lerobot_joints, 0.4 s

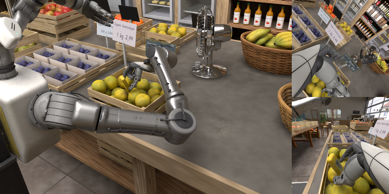R joints 49 54 -26 113 120 -74 0, 514 -115 159, -48 35 -80, 35 92 20, 31, tips 13 17 134, 16 82 135, 7 47 80, -11 44 71. L joints 106 52 -50 107 -104 92 -23, 565 -13 443, 47 -75 -46, -62 -65 43, 104, tips 9 10 133, 25 -112 135, 6 -113 135, -11 -113 131. Torso joints 556. Camera -335 -930 792, 66 55 -52, 61 -79 -6
{"right_j1.pos": 48.8, "right_j2.pos": 54.4, "right_j3.pos": -25.9, "right_j4.pos": 113.1, "right_j5.pos": 119.7, "right_j6.pos": -74.1, "right_j7.pos": 0.1, "right_grip.pos": 30, "right_thumb_x.pos": 13.1, "right_thumb_y.pos": 17.0, "right_thumb_z.pos": 134.2, "right_index_x.pos": 16.3, "right_index_y.pos": 81.9, "right_index_z.pos": 135.5, "right_middle_x.pos": 7.1, "right_middle_y.pos": 46.7, "right_middle_z.pos": 80.2, "right_ring_x.pos": -10.8, "right_ring_y.pos": 43.7, "right_ring_z.pos": 71.0, "left_j1.pos": 105.7, "left_j2.pos": 52.0, "left_j3.pos": -49.8, "left_j4.pos": 106.7, "left_j5.pos": -104.5, "left_j6.pos": 92.5, "left_j7.pos": -22.7, "left_grip.pos": 100, "left_thumb_x.pos": 8.8, "left_thumb_y.pos": 9.9, "left_thumb_z.pos": 133.1, "left_index_x.pos": 24.9, "left_index_y.pos": -112.5, "left_index_z.pos": 134.8, "left_middle_x.pos": 6.5, "left_middle_y.pos": -112.5, "left_middle_z.pos": 135.3, "left_ring_x.pos": -11.4, "left_ring_y.pos": -113.2, "left_ring_z.pos": 131.3, "t1.pos": 556.3}

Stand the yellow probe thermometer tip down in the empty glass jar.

{"right_j1.pos": 48.9, "right_j2.pos": 54.5, "right_j3.pos": -25.9, "right_j4.pos": 113.1, "right_j5.pos": 119.7, "right_j6.pos": -74.1, "right_j7.pos": 0.1, "right_grip.pos": 22, "right_thumb_x.pos": 14.2, "right_thumb_y.pos": 22.0, "right_thumb_z.pos": 134.2, "right_index_x.pos": 16.4, "right_index_y.pos": 74.2, "right_index_z.pos": 134.5, "right_middle_x.pos": 7.1, "right_middle_y.pos": 46.8, "right_middle_z.pos": 80.3, "right_ring_x.pos": -10.7, "right_ring_y.pos": 43.7, "right_ring_z.pos": 71.1, "left_j1.pos": 105.7, "left_j2.pos": 52.0, "left_j3.pos": -49.8, "left_j4.pos": 106.7, "left_j5.pos": -104.5, "left_j6.pos": 92.5, "left_j7.pos": -22.7, "left_grip.pos": 100, "left_thumb_x.pos": 8.8, "left_thumb_y.pos": 9.9, "left_thumb_z.pos": 133.1, "left_index_x.pos": 24.9, "left_index_y.pos": -112.5, "left_index_z.pos": 134.8, "left_middle_x.pos": 6.5, "left_middle_y.pos": -112.5, "left_middle_z.pos": 135.3, "left_ring_x.pos": -11.4, "left_ring_y.pos": -113.2, "left_ring_z.pos": 131.3, "t1.pos": 556.3}
